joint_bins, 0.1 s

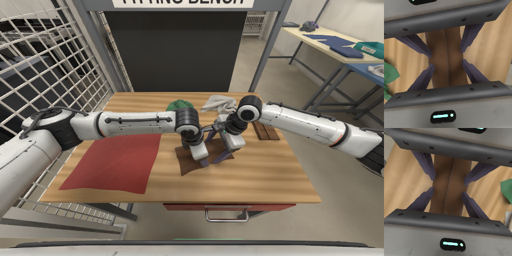R joints 66 40 -78 106 76 -75 -44, 444 -89 883, 6 29 -96, 95 28 14, 92. L joints 74 17 -90 103 63 -76 13, 430 -42 883, 20 -21 -96, -95 -28 -14, 91. Torso joints 401. Base. Head 0 49. Camera 148 0 1368, 66 0 -75, 0 -100 0

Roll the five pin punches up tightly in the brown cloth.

128 128 128 127 130 127 127 195 128 128 128 129 127 128 129 195 128 128 128 128 128 128
